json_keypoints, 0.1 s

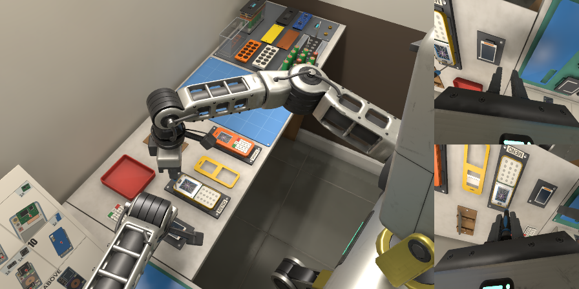R 500 41 107, 0 0 -100, -68 73 0, 16. L 425 178 61, 20 -7 -98, -22 97 -11, 20. Base. Camera 159 307 759, 38 -48 -79, -76 -65 3
{"right": {"points": [500.2, 40.5, 227.3, 512.4, 27.5, 107.3, 487.9, 53.6, 107.3]}, "left": {"points": [401.8, 185.8, 178.4, 421.1, 197.3, 58.8, 429.8, 158.4, 63.2]}, "base": [0.0, 0.0, 0.000]}

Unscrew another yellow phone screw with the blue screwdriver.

{"right": {"points": [500.1, 39.6, 225.3, 506.8, 32.3, 105.3, 493.1, 46.9, 105.3]}, "left": {"points": [402.5, 185.8, 178.2, 421.6, 197.4, 58.6, 430.4, 158.4, 63.0]}, "base": [-0.1, 0.0, 0.000]}
